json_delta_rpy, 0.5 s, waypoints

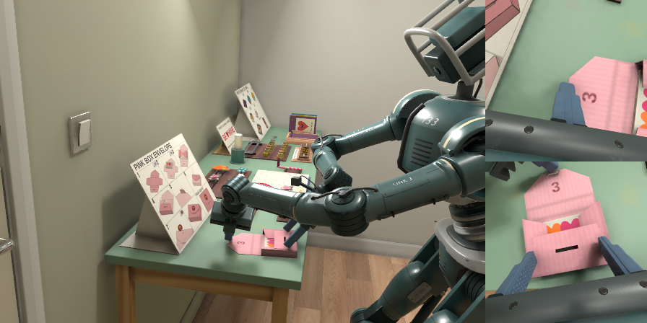R 437 -2 38, 58 0 -81, 0 -100 0, 92. L 606 -2 23, 12 -50 -86, -99 0 -14, 0. Base. Camera 502 1166 597, 6 -96 -29, -100 -7 4

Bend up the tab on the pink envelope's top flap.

{"right": {"position": {"x": 0.4, "y": -1.0, "z": -9.0}, "rotation": {"roll": -0.2, "pitch": 0.8, "yaw": 0.3}}, "left": {"position": {"x": 1.2, "y": -0.3, "z": 10.2}, "rotation": {"roll": -0.3, "pitch": 1.6, "yaw": -0.1}}}
